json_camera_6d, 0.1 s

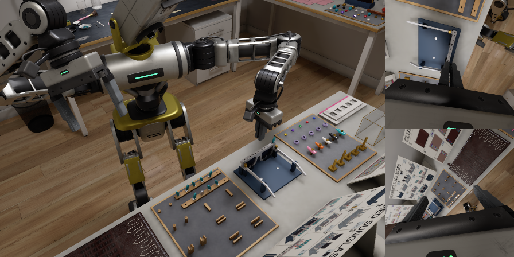R -198 -22 593, 35 87 34, -92 25 30, 110. L 221 22 941, 5 75 66, -56 -53 64, 4. Base. Camera 799, -5 -75 -66
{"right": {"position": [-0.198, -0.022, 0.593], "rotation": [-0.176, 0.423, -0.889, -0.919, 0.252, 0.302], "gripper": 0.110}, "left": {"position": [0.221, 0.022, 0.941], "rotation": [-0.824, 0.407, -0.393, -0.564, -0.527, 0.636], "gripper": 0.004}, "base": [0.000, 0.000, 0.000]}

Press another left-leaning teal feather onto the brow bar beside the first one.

{"right": {"position": [-0.198, -0.023, 0.593], "rotation": [-0.176, 0.422, -0.889, -0.920, 0.252, 0.302], "gripper": 0.110}, "left": {"position": [0.254, 0.010, 0.958], "rotation": [-0.824, 0.411, -0.391, -0.564, -0.527, 0.636], "gripper": 0.000}, "base": [0.000, 0.000, 0.000]}
